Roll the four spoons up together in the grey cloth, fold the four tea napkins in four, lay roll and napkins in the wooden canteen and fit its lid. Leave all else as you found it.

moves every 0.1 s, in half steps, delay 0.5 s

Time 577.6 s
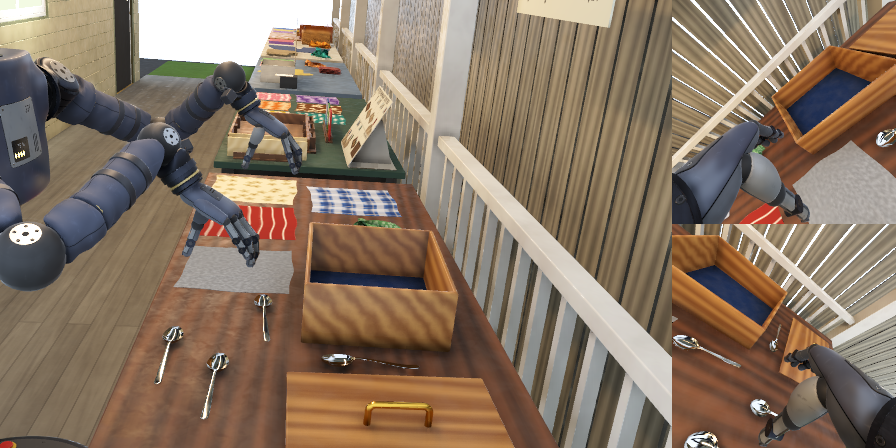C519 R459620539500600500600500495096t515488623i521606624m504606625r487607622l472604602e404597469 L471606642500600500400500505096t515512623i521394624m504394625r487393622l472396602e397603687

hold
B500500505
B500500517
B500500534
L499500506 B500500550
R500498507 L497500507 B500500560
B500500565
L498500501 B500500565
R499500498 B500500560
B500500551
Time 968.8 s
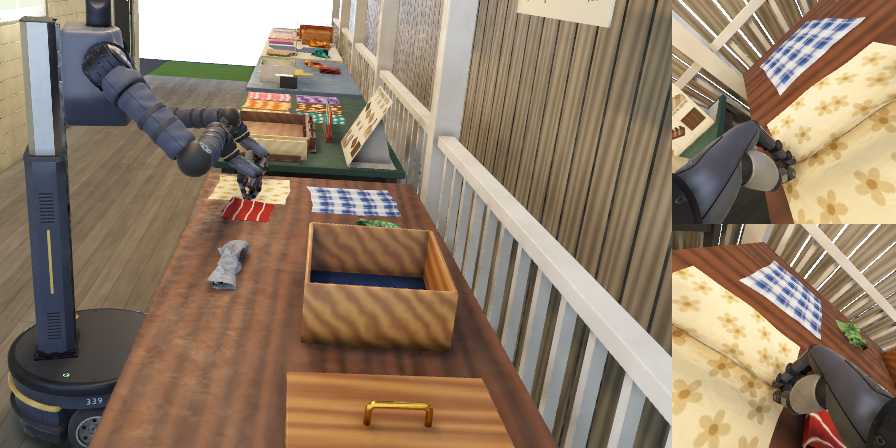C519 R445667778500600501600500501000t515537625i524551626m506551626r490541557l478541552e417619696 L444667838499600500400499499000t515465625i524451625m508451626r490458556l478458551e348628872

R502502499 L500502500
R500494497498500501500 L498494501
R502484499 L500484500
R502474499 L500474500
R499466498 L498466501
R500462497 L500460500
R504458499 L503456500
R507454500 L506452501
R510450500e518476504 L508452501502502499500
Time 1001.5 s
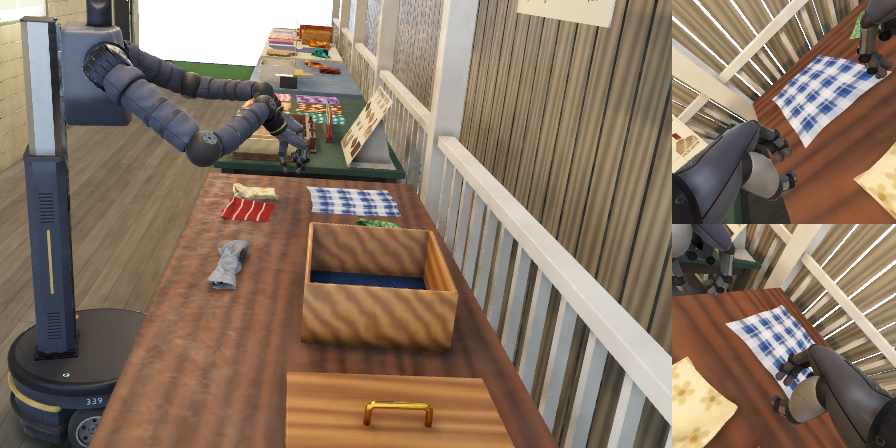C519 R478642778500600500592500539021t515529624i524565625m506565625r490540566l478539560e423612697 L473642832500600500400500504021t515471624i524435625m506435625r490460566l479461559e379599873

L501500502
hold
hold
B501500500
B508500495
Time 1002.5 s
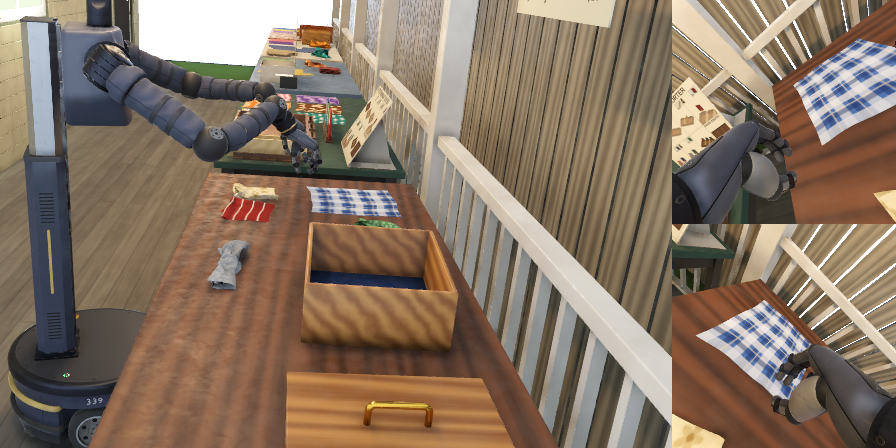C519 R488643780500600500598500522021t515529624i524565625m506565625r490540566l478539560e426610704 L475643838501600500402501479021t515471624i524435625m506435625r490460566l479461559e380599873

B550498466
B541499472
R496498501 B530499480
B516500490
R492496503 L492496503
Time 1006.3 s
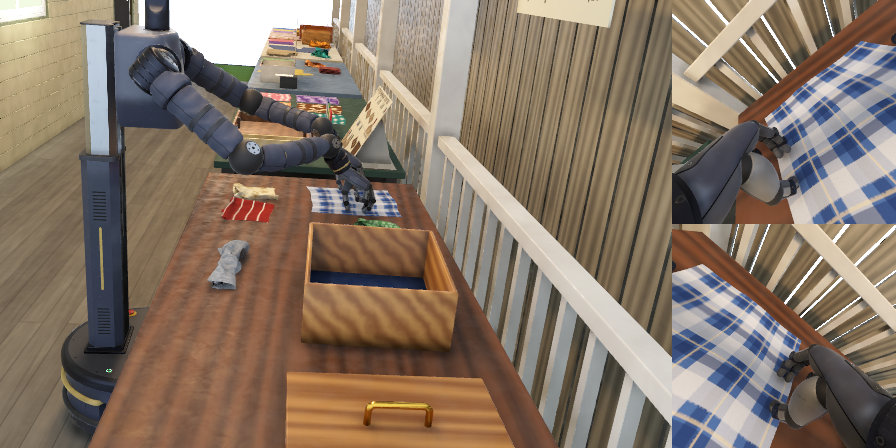C519 R530667765499600500600501508035t515522624i524572625m506572625r490540566l478539560e450617704 L525667824499600500400499491036t515479624i524428625m506428625r490460566l479461559e434609867

Lt500494500i500501500m500502500r500500499l500500499
Lt501489498i500503499m500504499r500500497l500500497
Rm500501500 Lt501490498i500504499
L498508501t501495499i500503500r500500497
Lt500501501i500501501m500500501r500500497l501500498
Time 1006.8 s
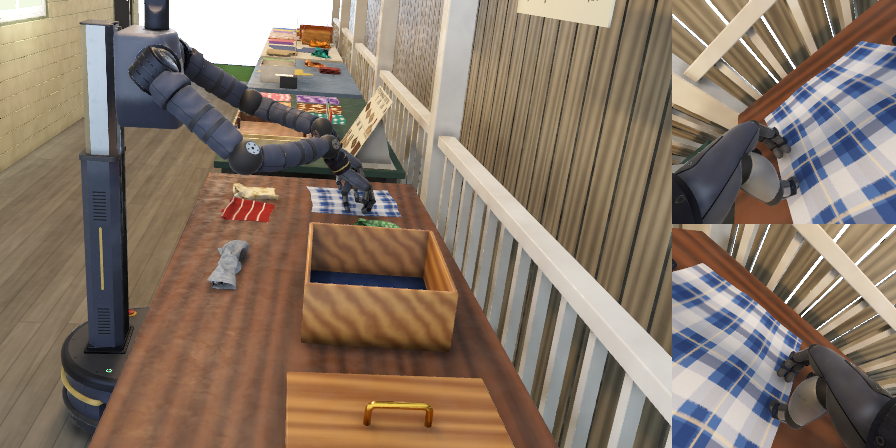C519 R530667765499600500600501509035t515522624i524572625m506572625r490540566l478539560e450618704 L525668824500600500400500491035t515479624i524429625m506428625r490460566l479461559e434609867

Lt499503501l500499498
Lm500500501r500499498
Rt500504500i500495500m500496500 Lt500498500i500503500m500503500r500499500l500499500
R500504500 L498510501t501492498i500505499m500505499r500499500
R500506500t500504500m500496500 Lt501486496i499509498m500508498r500499498l500500499
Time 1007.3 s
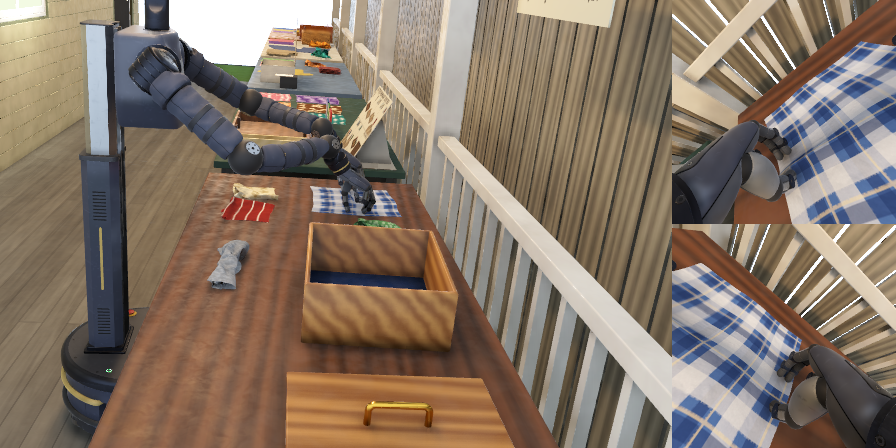C519 R530667765499600500600501509035t515522624i524572625m506572625r490540566l478539560e450618704 L525668824500600500400500491023t516470623i524431625m506432624r490460563l479461557e434609867

Rt500504500i500495500m500496500 L497510500t501486496i499509498m500507498l500500498
R500508500498498501500i500495500m500496500 L497510500m500505498r500500497
Rt500503500m500496500 L498510501i500504500m500504499r499499497l500499498
Rt500504500i500495500m500496500 Lt500497500i500503500l500499498
Ri500495500m500496500 Lm500503500
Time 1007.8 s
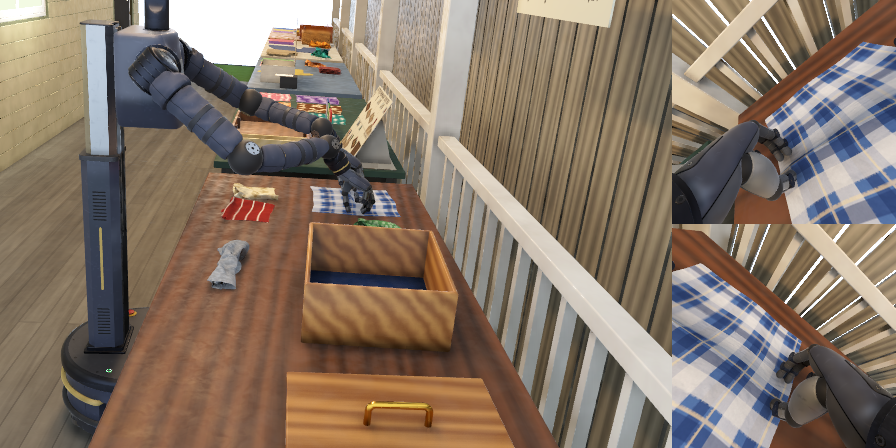C519 R530667765500600500600500509030t515524624i524569625m506569625r490540566l478539560e450618704 L525668824500600500400500491021t516470623i524433625m506434625r490459561l479460555e434609867

Rt500504500i500495500m500496500 L498510501t500497500i500502500m500503500r500499499
Rt500504500i500495500m500496500 L498512501t500496499i500503500m500503500r500499499l500500499
Rt500504500i500495500m500496500 Lm500503500
Rt500505500i499494500m500496500 L498512501t500496499i500503500
R500508500t500504500i499494500m500496500 Li499503500m500503500
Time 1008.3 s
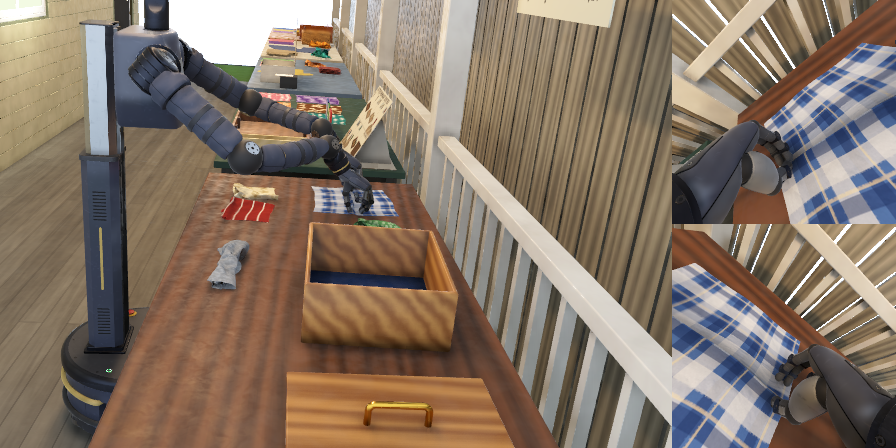C519 R530667765500600500600500509020t515528624i524563625m506563625r490540566l478539560e450618704 L525668824500600500400500491000t516456620i523443623m506443622r490458557l478459552e434609867

Rt500504500i500494500m500496500 Lt500495498i499504499m500503499
Rt500505500i500494499m500496500 Lt501494498
Rt500505500i500493499m500496500 Li500504499m500503499
Rt500505500m500496501
Rt500506500m500496501
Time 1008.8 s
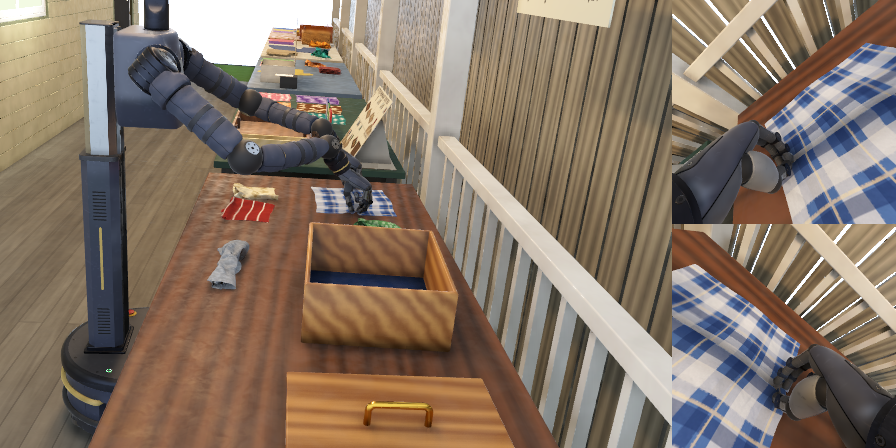C519 R530667765500600500600500509008t515534624i524556626m506557625r490540566l478539560e450618704 L525668824500600499400500491000t516454620i523445623m506446623r490457556l478459551e434609867

Rt500507500m500495500 Lt501493498i499504499
Rt500507499i499499500m500499499
Rt501512496i498496499m500495497r500500499l501500499
Rt501519493i497492497m499491495r500500497l501500497 Li499505499m500504499
Rt502522491i497490496m499489495 Lt501493497
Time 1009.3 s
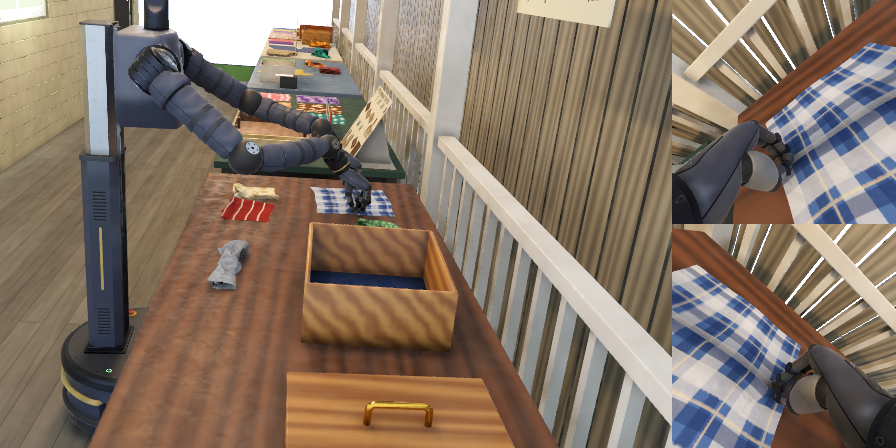C519 R530667765500600500600500509000t515538625i525550625m506552626r490540566l478539560e450618705 L525668824500600499400500491000t516454621i523446623m506447623r490457556l478459551e434609867

Rr500500497l501500497 Lt501492497
Rt502520492r500500497l501500497 Li499506498m499504498
L497512502
R500510500r500500497l500500498
Rr500500497l500500498
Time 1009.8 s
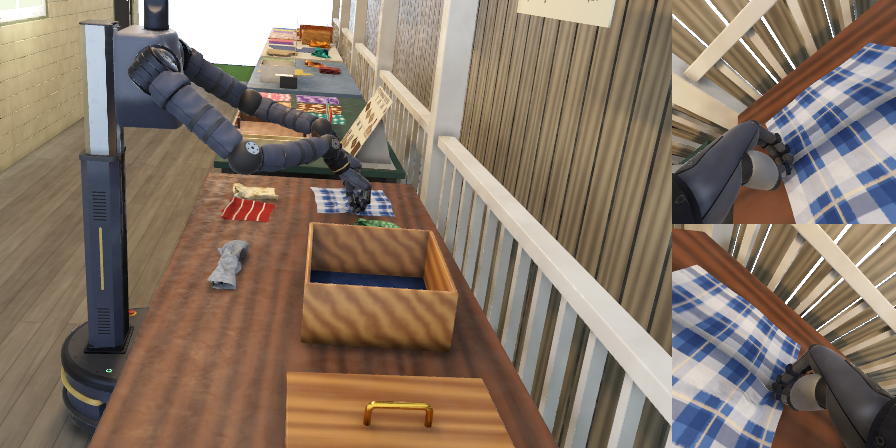C519 R530667765500600500600500509000t515540626i524548625m506551626r490540564l479539558e450617705 L525668824500600499400500491000t516454621i523446624m506448623r490457556l478459551e434609867

Rl500500498
Rr500501497l500501498 L498514501
hold
Rl500501499 L498512501
Rr499501499l500501499
hold
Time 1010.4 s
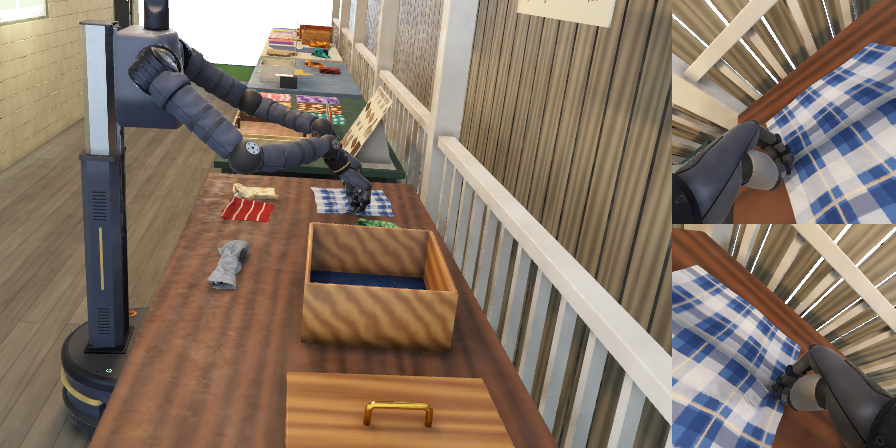C519 R530667765500600500600500509000t515541625i524546624m507551626r490540560l479539554e450617705 L525668824500600499400500491000t516454622i523446624m506448623r490457556l478459551e434609867

Rr500501499l500501499
Rr500502499
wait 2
R500502500 L498504501
R500496500 L497498502
R502486499 L500488503
R502476499 L500476503501498502500
R502474499 L500470500i499506498
R500476500 L500474500
R500482500 L500482500t499503503i501502501m501501502r500503510l501502509
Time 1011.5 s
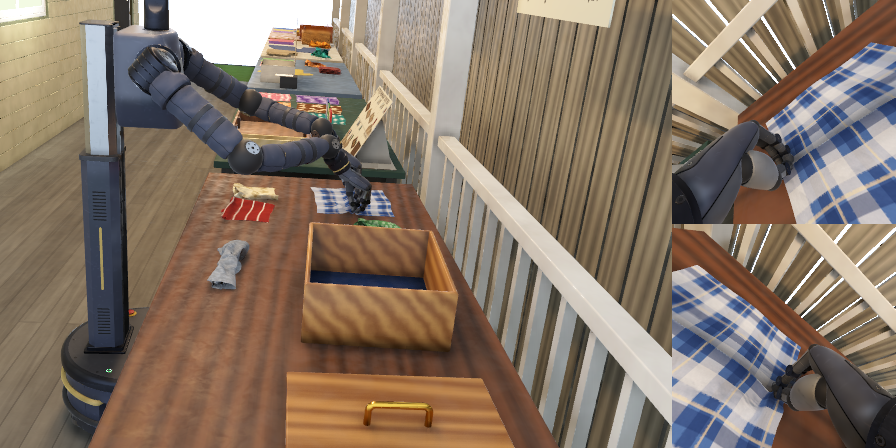C519 R530667765499600500600501509000t515541625i524546624m507551626r490543556l478541551e450617705 L525668824500600500400500491000t516454622i523446624m506448623r490457556l478459551e434609867

hold
Lt499502502i500504500
R500500500 Lt500496499i499504499m500503499r500500502l500500502
Lt500496499r500500498l500500498
L499502498t500500499i500499499m500499499r500500498
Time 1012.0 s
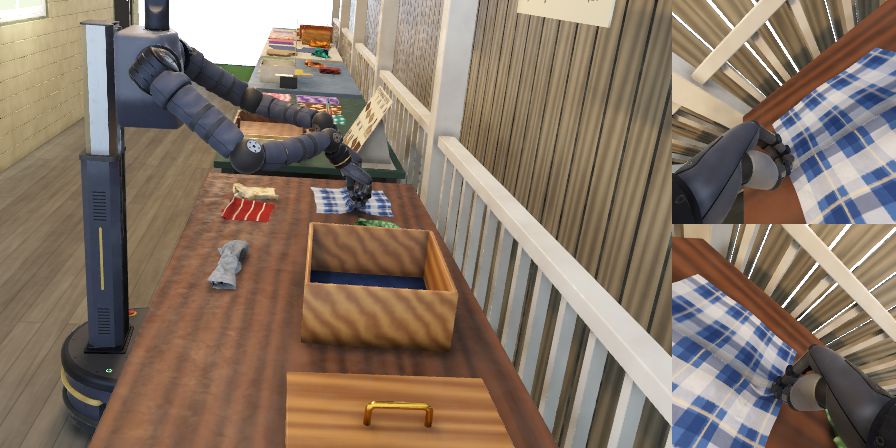C519 R531662765499600500600501509000t515541625i524546624m507551626r490543556l478541551e451616704 L525663825499600500400499490000t516454622i523446624m506448623r490457556l478459551e434607868

L500504497t499511500i501490500m500489500r500499500l501500499
L500506497t499520500i501483500m500481500r500500502l501500501
L500508497t499521500i500482500m500480500
L499508496l500500501
L500508497498500501500t500507500i499494500l500500501
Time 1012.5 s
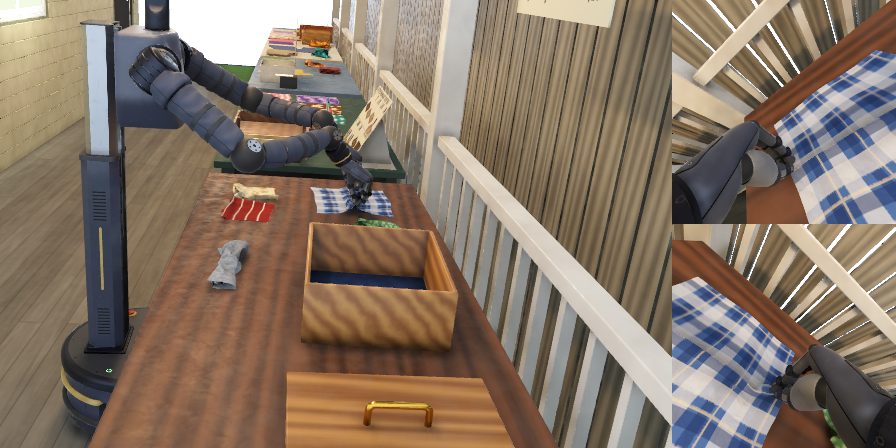C519 R531661765499600500600501509000t515541625i524546624m507551626r490543556l478541551e451616703 L525661825499600500400499490000t516457624i524448626m507449626r490460565l478461559e434607868

L499508498
L500508500
L500508500
L500508500
L498508501
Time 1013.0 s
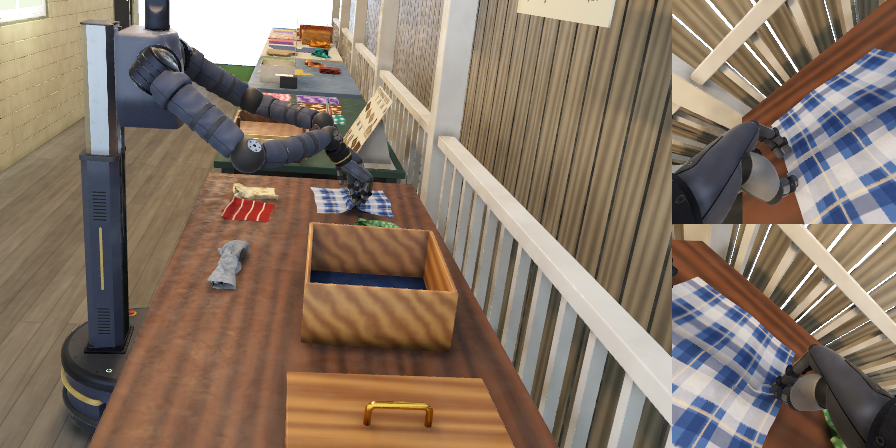C519 R531661765499600500600501509000t515541625i524546624m507551626r490543556l478541551e451616703 L525663824499600500400499491035t515478624i524428625m507427625r490460566l479461559e434608867

L498508501
L500506500
hold
hold
hold
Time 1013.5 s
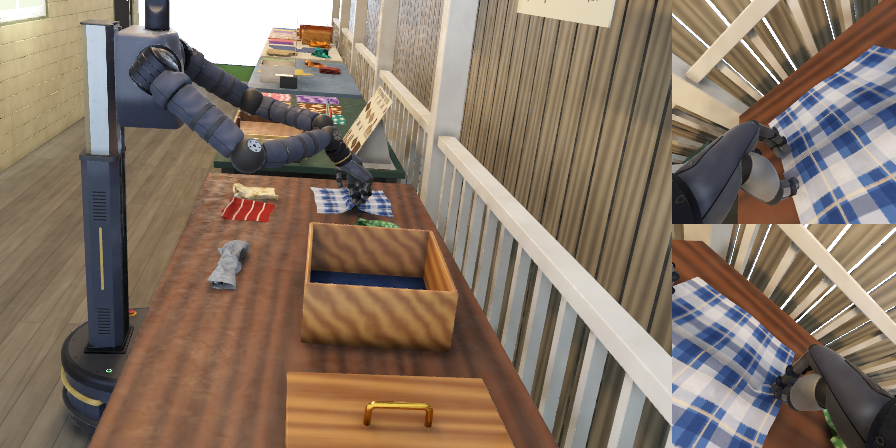C519 R531661765499600500600501509000t515541625i524546624m507551626r490543556l478541551e451616703 L525665824498600499400498491038t515480624i524427625m507427625r490460566l479461560e434608867

hold
L500502500
L500504500
hold
L499502498
hold
L498502501
L500502500
